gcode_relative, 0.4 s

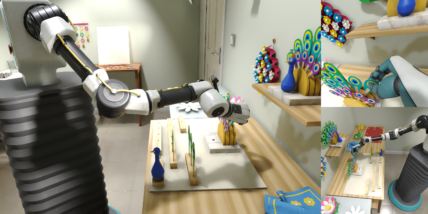R 570 -504 964, 50 56 -65, 79 -61 8, 0, tips 14 40 124, 23 52 125, 6 51 125, -10 43 55, -22 42 50. Base. Camera -149 -1041 1332, 53 77 -35, 82 -57 -4

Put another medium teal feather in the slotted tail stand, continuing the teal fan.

G91 G1 X3.3 Y6.4 Z-11.5
